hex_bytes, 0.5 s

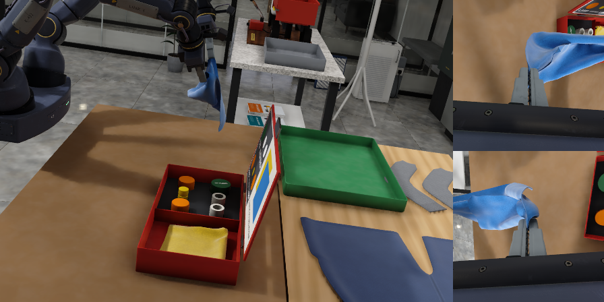R -12 424 1506, 30 84 45, 9 45 -89, 2. L 5 424 1783, 24 84 -48, -20 -44 -87, 2. Base. Camera 1573, 5 39 92, 99 -13 0

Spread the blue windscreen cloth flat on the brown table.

7FD88B7B4800800800FFF8087717B9800800800FFC800800800
